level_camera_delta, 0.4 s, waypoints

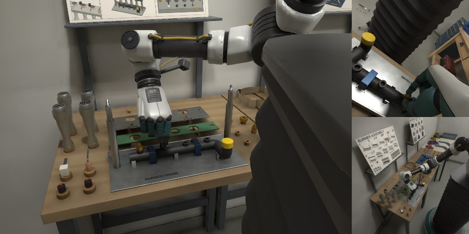R -41 336 551, 0 100 -1, 27 -1 -96, 2, tips 15 35 124, 16 59 125, 6 45 62, -10 42 56, -22 41 51. Base. Camera 393, -1 44 90, 100 2 0

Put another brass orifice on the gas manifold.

R500501498501541500498t501509498i501490496m500500500r500500500l500500500 B500500500
